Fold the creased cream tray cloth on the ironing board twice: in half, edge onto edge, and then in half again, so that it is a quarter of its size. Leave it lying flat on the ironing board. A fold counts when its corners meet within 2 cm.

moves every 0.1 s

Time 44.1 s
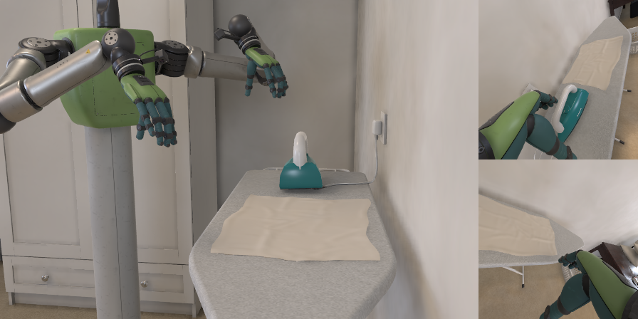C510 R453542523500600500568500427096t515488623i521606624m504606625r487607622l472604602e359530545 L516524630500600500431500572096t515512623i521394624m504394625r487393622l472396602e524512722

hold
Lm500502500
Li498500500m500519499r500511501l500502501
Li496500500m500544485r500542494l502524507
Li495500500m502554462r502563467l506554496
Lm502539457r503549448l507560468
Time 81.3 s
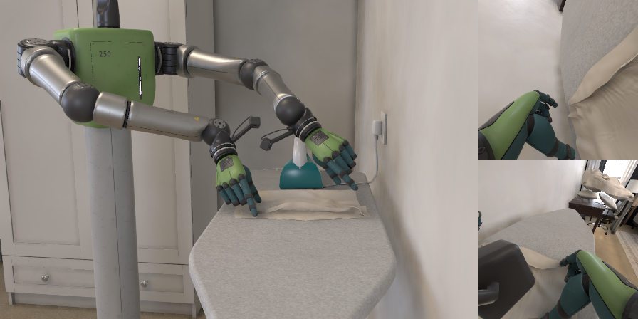C510 R507586542549587492487498401073t515485621i515601625m506543575r490541566l478539559e404525561 L562571545558581503481510598059t515503625i515403625m506456574r490460566l479460559e511512647

R500501499500500500500t500509503i500506498
Rt500510503i500505498
Rt500510503i500504499
Rt500509503
Rt499509502
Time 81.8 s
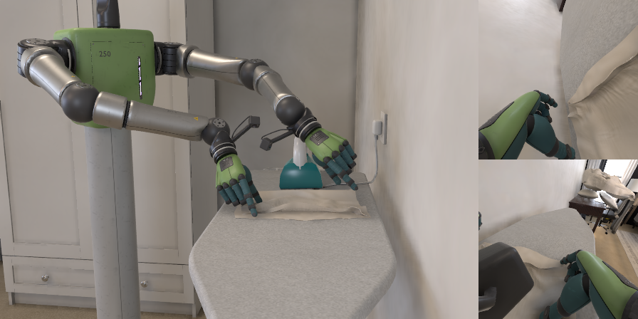C510 R507586543549587492487499401069t516490624i515605624m506543575r490541566l478539559e404525560 L562570545558581503481510598059t515503625i515403625m506456574r490460566l479460559e511512647

Rt499507502
Rt499505501
Rt498503500
hold
Rt498502500
Rt497501499
hold
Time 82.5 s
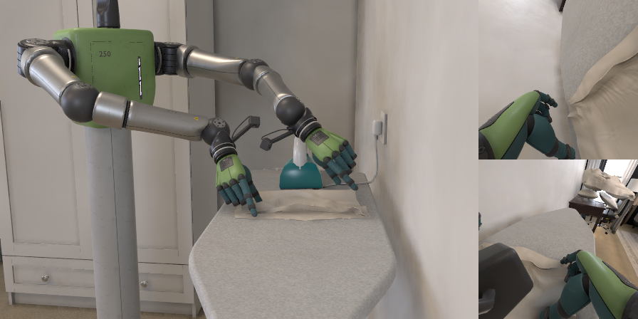C510 R507586542550587492487499401069t516491623i515606624m506543575r490541566l478539559e404525560 L562571545558581503481510598059t515503625i515403625m506456574r490460566l479460559e511512647

hold
Rt497503501
hold
hold
hold
Rt497502500
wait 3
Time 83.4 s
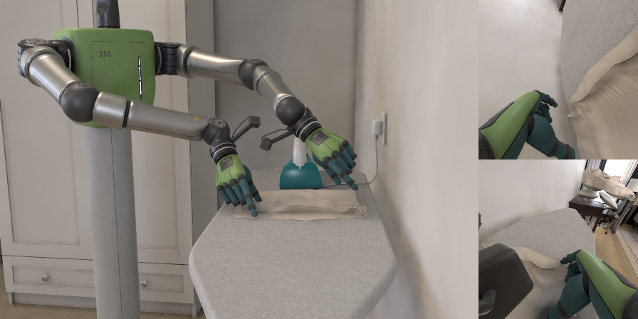C510 R507586542550587492487499401069t516491623i515606624m506543575r490541566l478539559e404525560 L562571545558581503481510598059t515503625i515403625m506456574r490460566l479460559e511512647

hold
hold
Rt496502500
hold
hold
hold
hold
hold
hold
hold
hold
hold
hold
Rt496502500
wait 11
R499499502t495502500 L501502501501501499500t500501500i500499500
R499497503 L501504502503502498500t500503500i500497500
R500495504500499501500t496502500 L501505503504503498500
R500493505501499501500t499501500 L501505502504504498500t500503500i500498500
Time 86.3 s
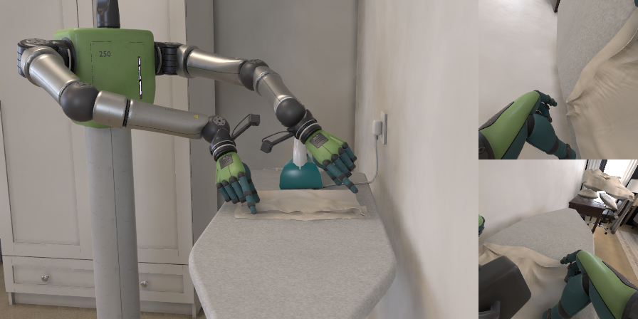C510 R507584544549587493488499401067t511493623i515606624m506543575r490541566l478539559e404525560 L562572545560580504485506599064t515506625i515400625m506456574r490460566l479460559e511512647

R500493505501500500500t502497500 L502505502504504498500i500499500
R500494504501500500500t503495500 L501506502505503498500t500503499i500498499
R500495505501500501500t503496500 L501506503504503498500e498498497
R499495506501500501500t502498500 L501507502503503498500t500503499i500497499
R499497508502500500500 L501508502502502498500
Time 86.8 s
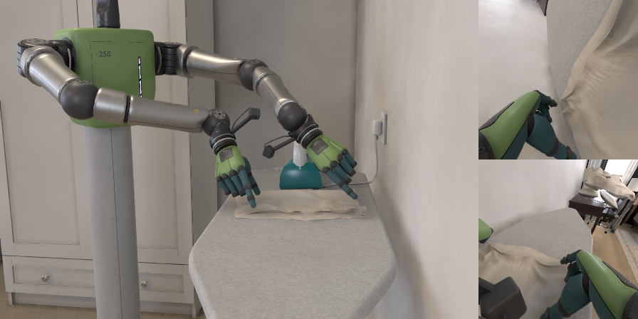C510 R506581547548588495488501401072t514488623i515606624m506543575r490541566l478539559e404524560 L563575547564577506491499600067t515510624i515399625m506456574r490460566l479460559e510512646

R499499508502500500500 L500511501502501499500t500501500
R499502508502500501500 L501511501t500502500i500496499
R499504507 L501510500t500499500i500498499
R499506506 L501508500t500501500i500498499
R499507505501500500500 L501507500
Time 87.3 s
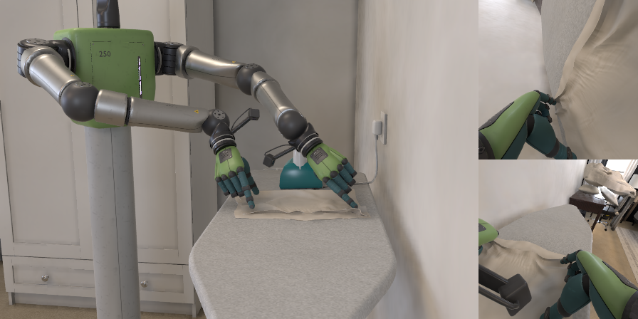C510 R506583551547588497487503401072t515488623i515606624m506543575r490541566l478539559e404525560 L564581547564576507491498600071t515511623i515395624m506456574r490460566l479460559e508515644

R499506504 L501505500
R499505502 L500504499
R500503501 L500502499
R500501500
R498500499 L501500499
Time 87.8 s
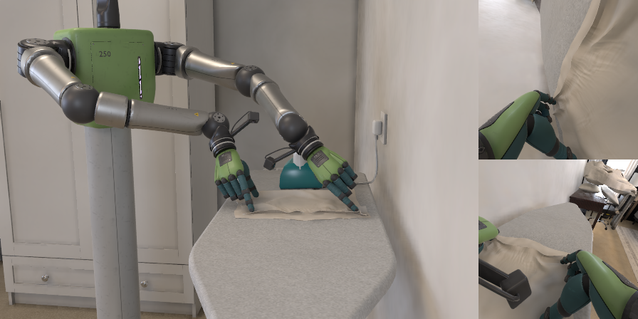C510 R505585552547588497487504401072t515488623i515606624m506543575r490541566l478539559e404526561 L564582547564576507491498600072t515512623i515395624m506456574r490460566l479460559e507517644

R496500497e497496496 L502500497
R495500496 L503501496
R495500495 L503501497
R495500496 L502500497
R496500496 L502500497
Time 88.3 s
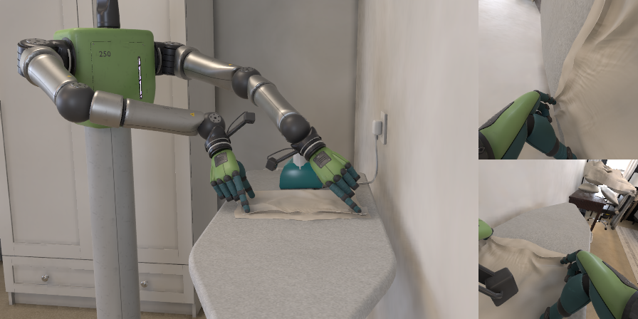C510 R503585550547588497487504401072t515488623i515606624m506543575r490541566l478539559e402525559 L565582545564576507491498600072t515512623i515395624m506456574r490460566l479460559e505518641

R496500496 L503501497
R496500496 L503501497
R497500498
hold
hold
hold
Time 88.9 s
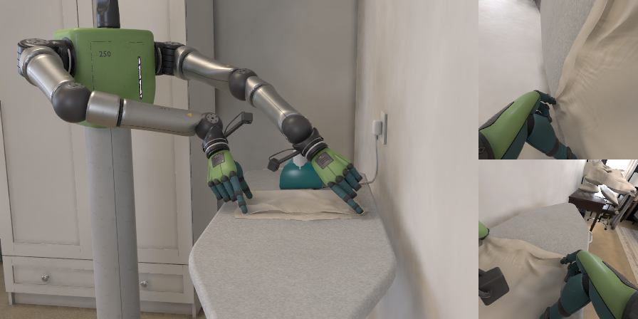C510 R501585548547588497487504401072t515488623i515606624m506543575r490541566l478539559e400525557 L566582544564576507491498600071t515512623i515395624m506456574r490460566l479460559e502519639

hold
R500500500
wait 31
R500500500500500501500
R500500499501499501500
R500500499
R498500498
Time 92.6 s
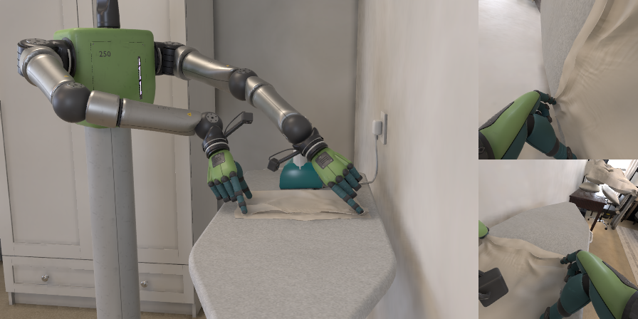C510 R501585548547588499488505401072t515488623i515606624m506543575r490541566l478539559e400525557 L566582544564576507491498600072t515512623i515395624m506456574r490460566l479460559e502519639

R497500498
R497500496
R497501496
R497499496t500502501i500498501 L500499500t500497501i500502501
R498493497 L500492500t500498501
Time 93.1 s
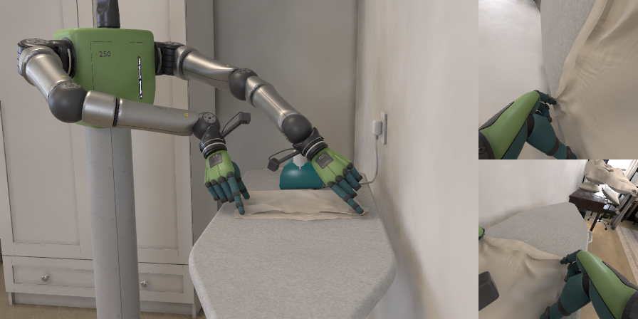C510 R500585546547588499488505401071t515488623i515605624m506543575r490541566l478539559e398525556 L566582544564576507491498600070t515511623i515395624m506456574r490460566l479460559e502519639

R499485499t500508502i500498501 L500484500t500494501i500507502
R498475501499500501500t500505501i500495501e499485494 L500474501499500501500t500495501i500507502m501500500
R496466503498498501500t500507501i500493501e496479491 L498466504498499503500t500491502i500509502m501500498r500500498l500500498
R488463508496493503500t500509500i500494500e489477487 L495461512495497506500t500496501i500504500m501500500r499500500l500501500
R480463512494489505500t500509500i500493500 L490461519491496509500t500493500i500504499m500500501
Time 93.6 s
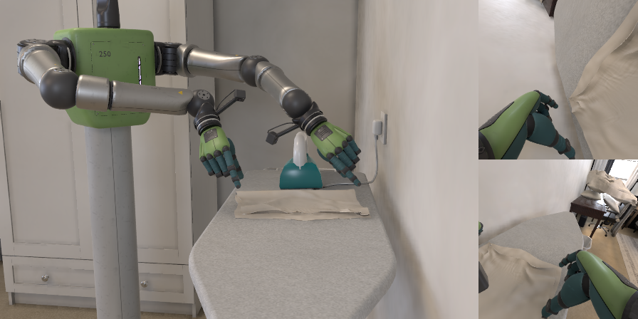C510 R496568548544590498495500400054t515501626i515596625m506543575r490541566l478539559e396516552 L564565547559581504488504599056t515502625i515406626m507456574r490460565l478461559e512509647

R479468512494488506500 L490466521490495510500t500494499i500507499r500500501e527478539
R482475511494490505500t500505499i500494500 L491473519492496509500i500508499
R487483508496493504500t500502499i500495500 L493481513495497507500t500495499i500504500
R491489505497495503500t500503500i500495500 L496488509496498505500t500497500i500502500
R496494502t500503500i500496500m500500499 L498494504t500499500
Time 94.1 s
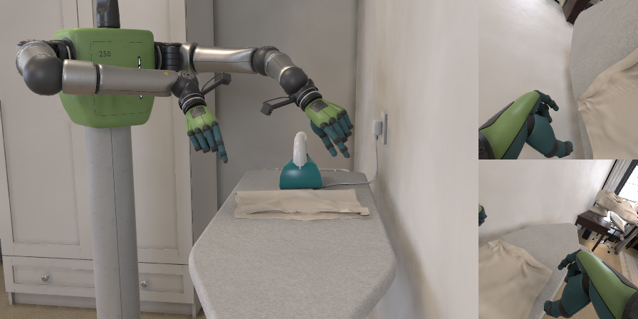C510 R488558553538592496510491401044t515507624i515587625m506543575r490541566l478539559e389508547 L560554555548588497482514597044t515494625i515414625m506456575r490460566l478461559e521502663

Rt500508500i500491500m500500497r500500498l501500498 Lt500497500i500506500m500500499r500500499l501499500
Rt500501500i500498500m500500499r500499500l501500500 Lt500499500i500501500r499500500
Ri500502500m500500501r500500501 Lt500498500i500502500r499500500
R500500500500499500500l500500501 L500500500500499500500i500497500r500500501
R502501499500497500500 L498500501499497501500i500498500
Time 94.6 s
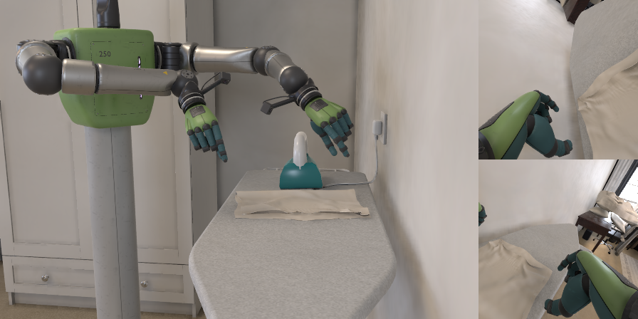C510 R488557553538593496512491401041t515508624i515585625m506543574r490540566l479539559e388508547 L560554555548588497480514597041t515492625i515415625m506456574r490460566l479461559e522502663

R503502497500495500500 L495499501498495503500i500499500m500500501
R505502495499492500500 L493499502496492505500
R508503493498489500500t500501500i500498500e494496497 L491498502495489506500
R510503492498486500500i500499500 L488498504494487508500t500497500i500504500m500500499r500500499
R510503491498485500500i500499500 L487498504493486509500t500499500i500501500m500500499
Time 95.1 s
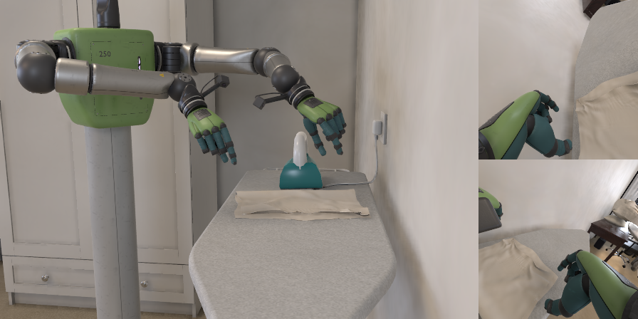C510 R492559550538593501531489406040t515509624i515585625m506544574r490541566l479539560e386507546 L554554557538593496461520590039t515491625i515417625m506456574r490460566l479461559e522503665

R510504490498485500500 L486499504493486509500t500498500i500503500
R511505490498484500500i500499500 L485499504494485509500t500500499i500499500e501500501
R511505491498484500500i500499500 L485498505494485509500m500500501
R510505491498485500500i499500500 L484498505493485509500
R510505491498485500500i500501500 L484500505493485509500t500500501
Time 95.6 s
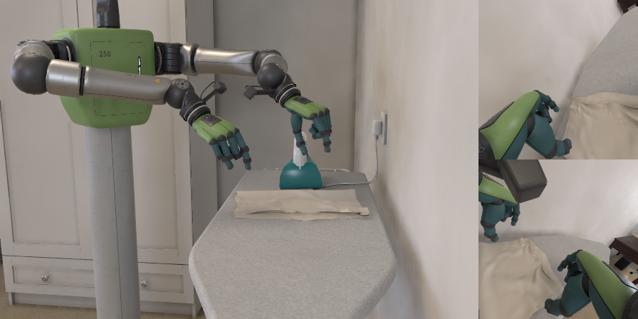C510 R498562545535593509557486419040t515509624i515584625m506544574r490541566l479539560e383507545 L545553559523597492434522572039t515490624i515417625m506456575r490460566l479461559e523504666

R511506490498484500500i500499500e501496500 L483499505493485509500t500500501
R511506490498484500500i501500500 L481499505494486509500
R511506491498485500500 L480500506494485509500t500499500i500501500
R511508492498485500500 L478500507493485509500i500501500
R511509491498484500500 L475500507493485509500i500500499e500503500
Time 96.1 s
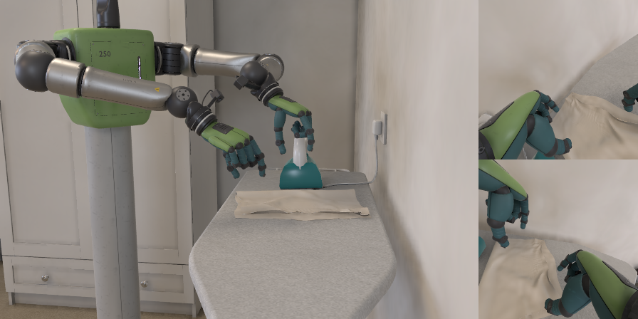C510 R503565540532594515576483438040t515509624i516584625m506544574r490541566l479539560e385506545 L535553561511598484415518550038t515490625i515417625m506456575r490460566l479461559e523507667

R511509492498485500500i499500500 L472504508494486509500i500499500
R510509491498486500500 L469507509494487508500i500499500
R509510492498486500500 L468513510494487508500
R509510492498487500500 L468517509495488508500t500501500
R509510494498488500500 L468520508496489507500e496514495
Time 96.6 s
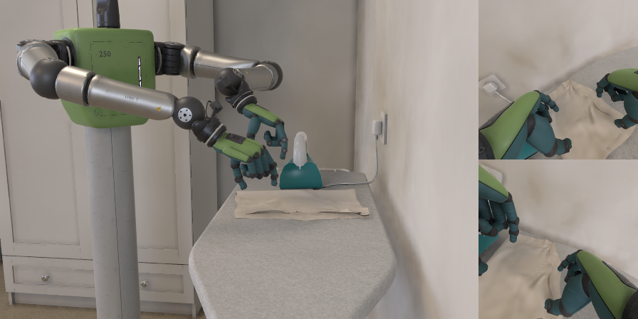C510 R509571535527594520591482463040t515509624i515584625m506544574r490541566l479539560e392510549 L516560566500596473403507524038t515490625i515416625m506456575r490460566l479461559e521513666

R507510495498489500500 L470521508496490506500e495514495
R506510496499491500500 L474521507496492505500e495516497
R505510496499492500500 L477520506497493505500e495516497
R504511497499494500500 L481520505498495504500e495514497
R503513498499496500500 L487519504498496502500
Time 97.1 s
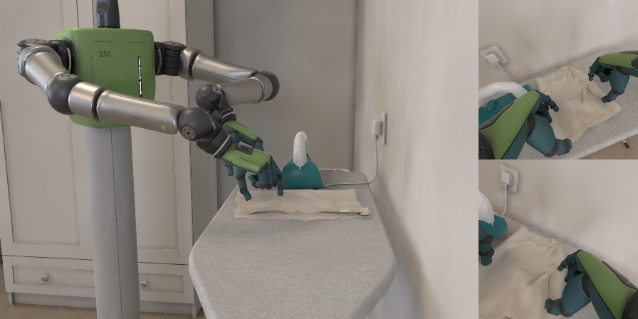C510 R511577533524595522595481477040t515509624i515584625m506544574r490541566l479539560e398520555 L503571569496594467401500510039t515490625i515416625m506456575r490460566l479461559e519521664

R502515499 L493516502499498501500
R500515499 L497513501
R500513500 L500509500
R500510500 L500505500
R500505500 L500502500
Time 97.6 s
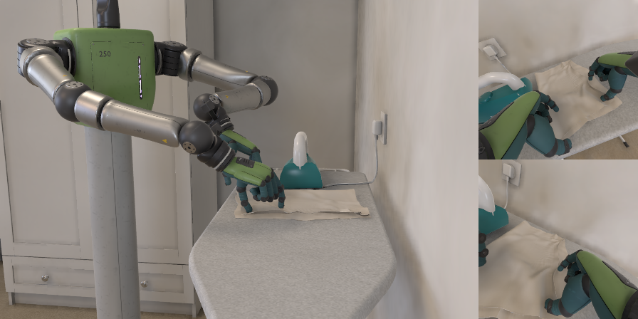C510 R512583533524595522596481478040t515509624i515584625m506544574r490541566l479539560e401525558 L502576570496594466400499509039t515490625i515416625m506456575r490460566l479461559e518525664

hold
hold
R498501498
R495501496
R494500495499500499500
R494500495
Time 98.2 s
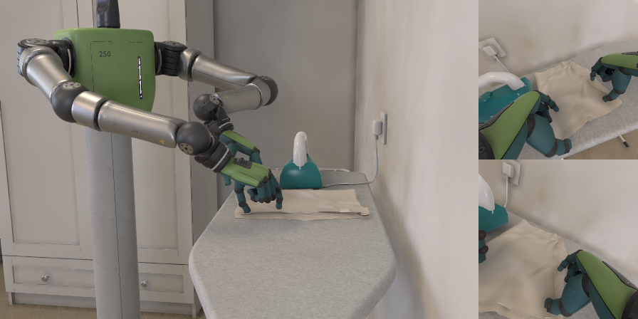C510 R510583532524595521596481478039t515510624i515584625m506544574r490541566l479539560e399525557 L502576570496594466400499509039t515490625i515416625m506456575r490460566l479461559e517525664

R495501496
R495501496
R494500495
R494500496
R497501498
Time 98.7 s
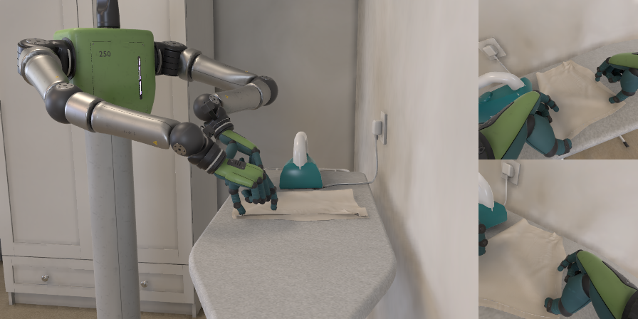C510 R507583530524595521595480478039t516511624i515584625m506544574r490541566l479539560e396525555 L502576570496594466400499509039t515490625i515416625m506456575r490460566l479461559e517525664

hold
Rt498498500
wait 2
R498500499500499501500
R497500498t498497499
R497500497501500500500
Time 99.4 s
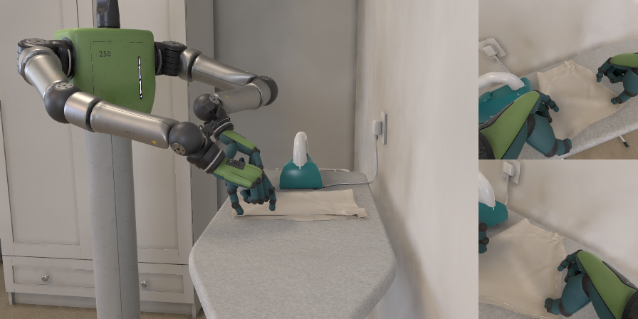C510 R506583529523595521596481478039t515510625i515584625m506544574r490541566l479539560e396525555 L502576570496594466400499509039t515490625i515416625m506456575r490460566l479461559e517525664

R498500498
R499498499
R499495499t499499500
R498489499500500501500t499500501e498489495
R498485500500499503500t501501501
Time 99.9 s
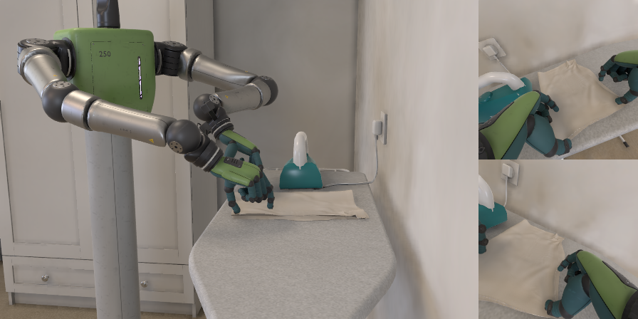C510 R505582528523595522596482478041t514508624i515584625m506544574r490541566l479539560e395523554 L502576570496594466400499509039t515490625i515416625m506456575r490460566l479461559e517525664

R497486503501498505500
R495491506502498508500t501502500
R494496510501498509500
R493501515501498509500
R494503514502498507500
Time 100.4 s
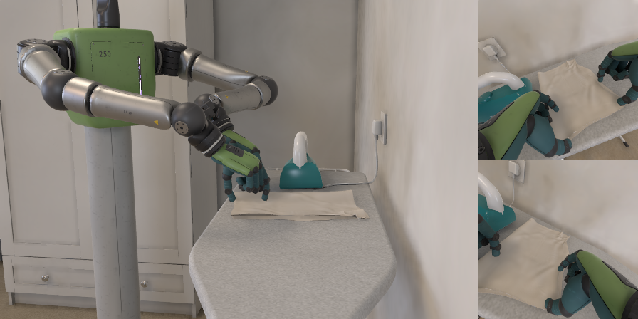C510 R502577532511596524598494481039t515510624i515584625m506544574r490541566l479539560e396517552 L502576570496594466400499509039t515490625i515416625m506456575r490460566l479461559e517525664

R495504511501499505500
R497503507501499503500
hold
hold
L505495498501500500500t500502500i500498500
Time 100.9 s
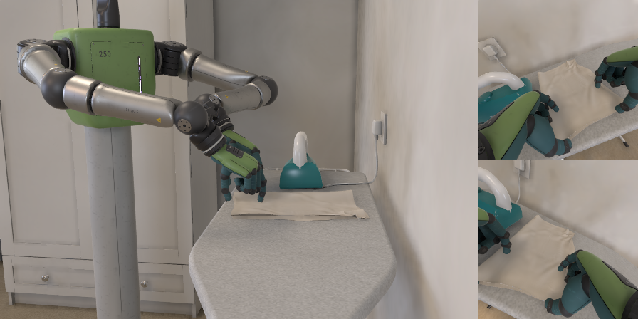C510 R500578536504596526598501482039t515510624i515584625m506544574r490541566l479539560e396516552 L502576570496594466400499509039t515490625i515416625m506456575r490460566l479461559e517525664

L511489495502501500500t500503500i500497500
L520485490503502501500t500506500i500494500
L528485487503503501500t500503500i500498500e504484497
L536489484503502501500t500507500i500494500
L540494482503502501500t500503500i500497500
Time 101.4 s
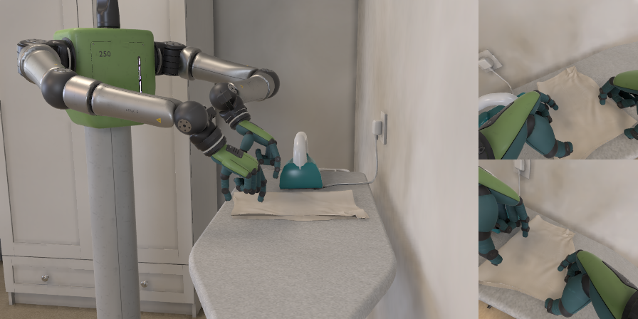C510 R500578536504596526598501483039t515510624i515584625m506544574r490541566l479539560e396516552 L514569564494596471401498512047t515496625i515411625m506456575r490460566l479461559e519519663

L540500482503502500500t500507500i500493500
L538504483502501500500t500503500i500497500
L534506485501501500500t500507500i500493500
L531507486501501500500t500503500i500497500e495497488
L529507487t500506500i500495500
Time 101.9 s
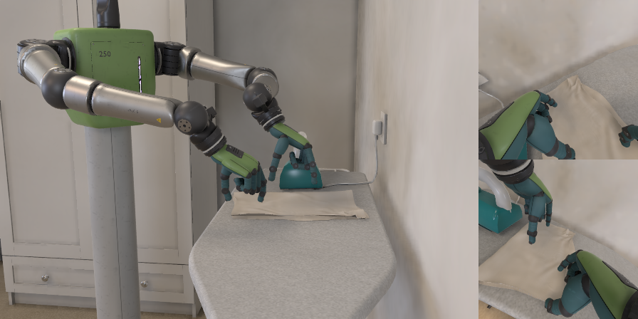C510 R500578536504596526598501483039t515510624i515584625m506544574r490541566l479539560e396516552 L534571556492597476401496515061t515505625i515401625m506456575r490460566l479461559e516517657

L527507487
L525508489501500500500t500504499i500496499
L521508491
L516510493t500503499i500497499
L511513495t500501500i501500500
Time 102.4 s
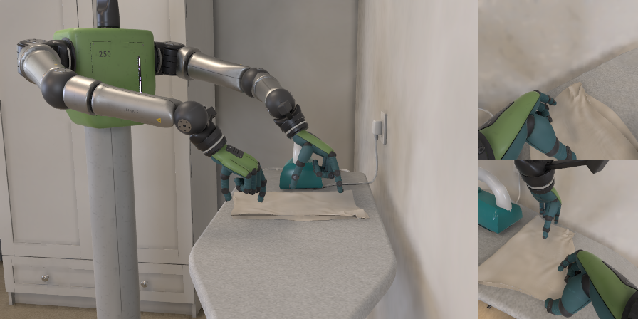C510 R500578536504596526598501483039t515510624i515584625m506544574r490541566l479539560e396516552 L547575550492597477401495515068t515510624i515397624m506456575r490460566l479461559e511518650

L505513497t501502499i501498499
L501512499500501499500
L500510500
L500508500500500500500
L500505501
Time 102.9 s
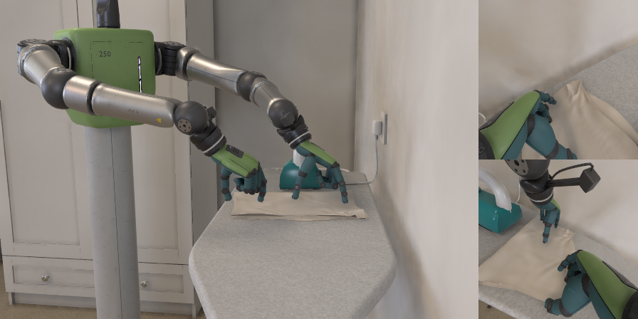C510 R500578536504596526598501483039t515510624i515584625m506544574r490541566l479539560e396516552 L548581549492597477401496516071t516512623i516395623m506456575r490460566l479461559e509521648

hold
hold
hold
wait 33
L500501500
L500503500
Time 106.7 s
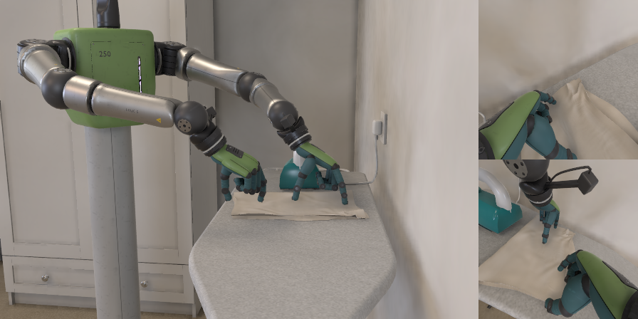C510 R500578536504596526598501483039t515510624i515584625m506544574r490541566l479539560e396516552 L548582549492597477401496516071t516512623i516395623m506456575r490460566l479461559e509522648

L500503500
L500502500
hold
L501501501
L501500503
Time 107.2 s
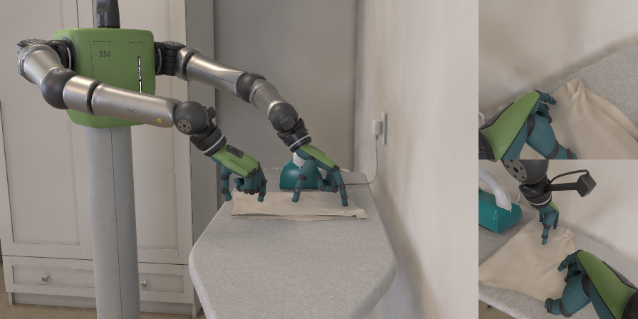C510 R500578536504596526598501483039t515510624i515584625m506544574r490541566l479539560e396516552 L548583550492597477401496516071t516512623i516395623m506456575r490460566l479461559e509522648

L502500504
L503500505
L502500505
L502499504
L502500504
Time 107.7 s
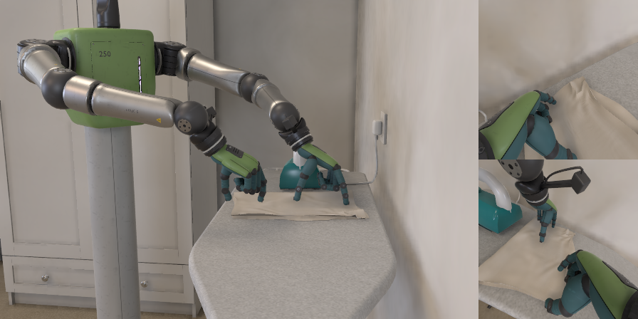C510 R500578536504596526598501483039t515510624i515584625m506544574r490541566l479539560e396516552 L549583552492597477401496516071t516512623i516395623m506456575r490460566l479461559e511522651

hold
L500500501
hold
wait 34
L500501500
L500503500
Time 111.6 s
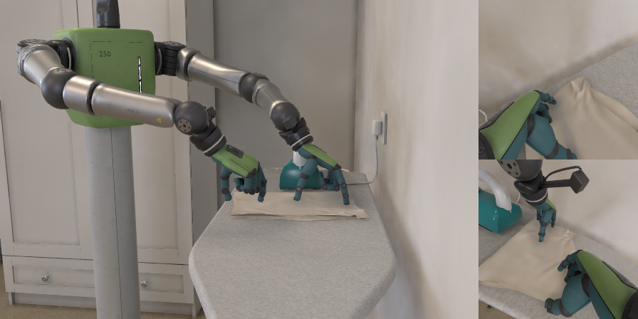C510 R500578536504596526598501483039t515510624i515584625m506544574r490541566l479539560e396516552 L550583553492597477401496516071t516512623i516395623m506456575r490460566l479461559e511522652

hold
L500501501
L501500503
L502500504i499500500e504496504
L502500505
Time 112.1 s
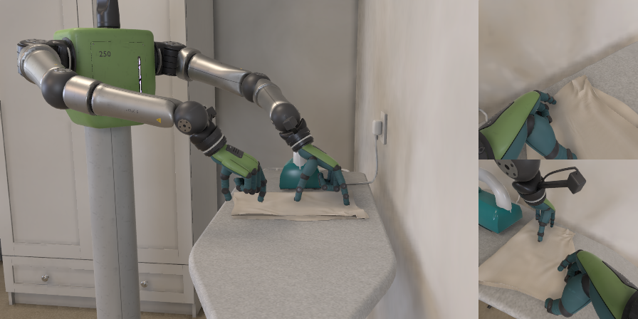C510 R500578536504596526598501483039t515510624i515584625m506544574r490541566l479539560e396516552 L550583554492597477401496516071t516512623i515394623m506456575r490460566l479461559e512522652

L502500505
L502500506
L502500505
hold
Li500501500
hold
Li500503501
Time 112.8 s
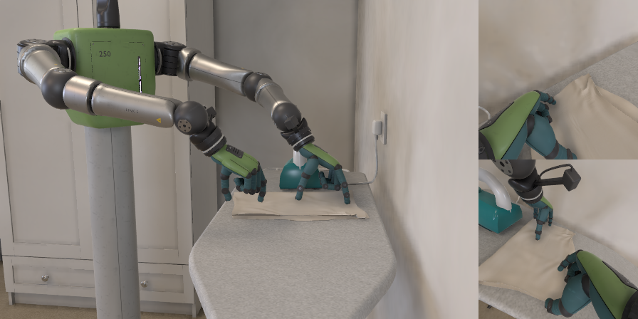C510 R500578536504596526598501483039t515510624i515584625m506544574r490541566l479539560e396516552 L551583556492597477401496516071t516512623i515395623m506456575r490460566l479461559e514522655

L500500500i500504501
Li500506502
Li501506502
Li501506502
Li500506502
Li500506501
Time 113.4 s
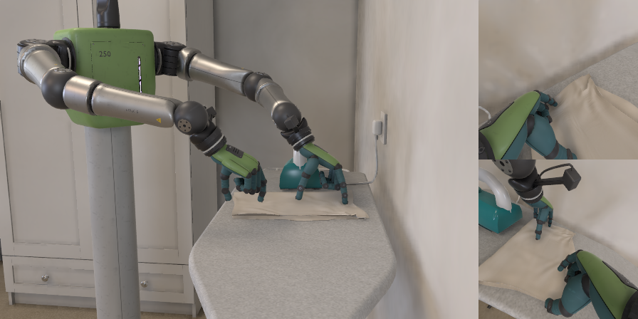C510 R500578536504596526598501483039t515510624i515584625m506544574r490541566l479539560e396516552 L551583556492597477401496516068t515512623i516401625m506456575r490460566l479461559e514522655

hold
hold
hold
hold
Li500503501
hold
Li500504501
Li499504501
hold
hold
hold
Li500502500
hold
Li500501500
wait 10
Li499501500
hold
hold
hold
hold
Li500502500
hold
hold
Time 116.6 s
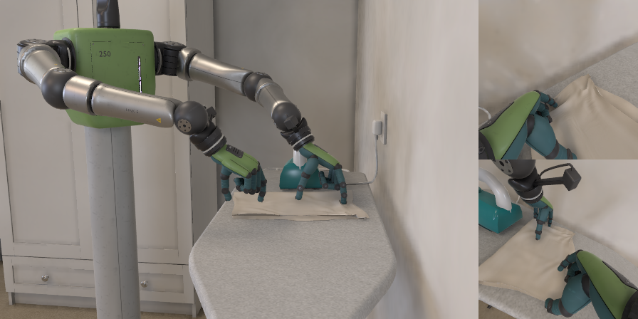C510 R500578536504596526598501483039t515510624i515584625m506544574r490541566l479539560e396516552 L551583556492597477401496516067t515512623i516403625m506456575r490460566l479461559e514522655

hold
Li500503501
Li500504501
hold
Li499504501
hold
Li499504501
hold
hold
Li500503500
hold
Li500502500
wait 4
L500501501i499503501
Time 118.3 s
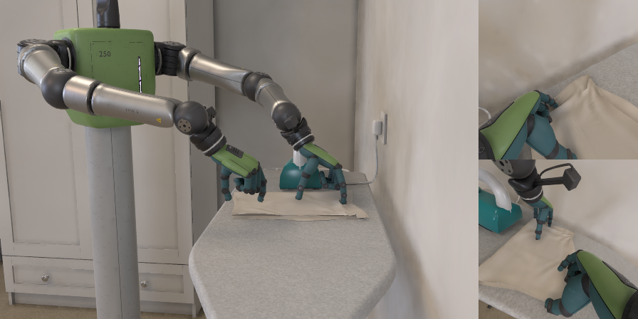C510 R500578536504596526598501483039t515510624i515584625m506544574r490541566l479539560e396516552 L551583556493597477401496516067t515512623i516404626m506456575r490460566l479461559e514522655

L501501502501500500500
L501501503503500500500
L502501503504500500500
L502502503504500500500i499501500
L502502504505500500500
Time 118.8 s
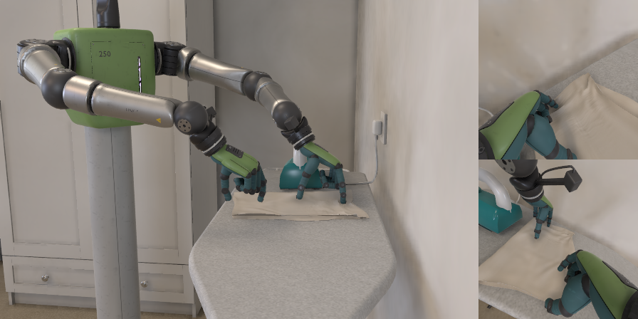C510 R500578536504596526598501483039t515510624i515584625m506544574r490541566l479539560e396516552 L552583557493598482401496516066t515512623i516406627m506456575r490460566l479461559e513521654

L502502505505500500500i499499499
L502502504504500500500i499498499
L502502503
L501502502501499501500i499498500
hold
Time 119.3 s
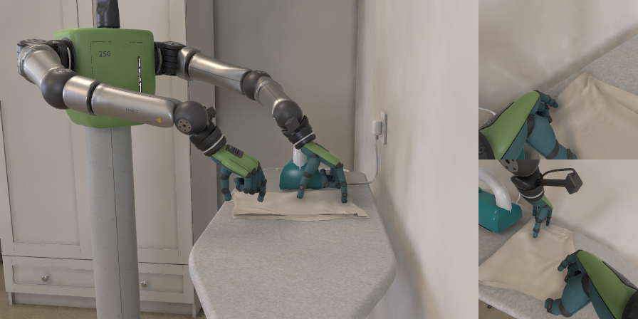C510 R500578536504596526598501483039t515510624i515584625m506544574r490541566l479539560e396516552 L552583559494599486401496516066t515512623i516404626m506456575r490460566l479461559e513520653

hold
L501502501
hold
Li499497499
Li498497499
Li498496499
hold
Li499497499
hold
Li500497499
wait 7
Li500498499
hold
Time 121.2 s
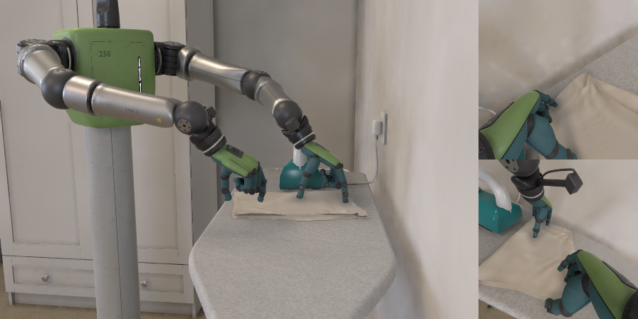C510 R500578536504596526598501483039t515510624i515584625m506544574r490541566l479539560e396516552 L552583559494599486401496516068t516512623i515402625m506456575r490460566l479461559e513520653

Li500499500
Li500499500
Li501500500
hold
Li500501500
hold
Li500502501
hold
Li500503501
hold
hold
hold
Li500502500
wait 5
Li500503501
hold
Li500504501
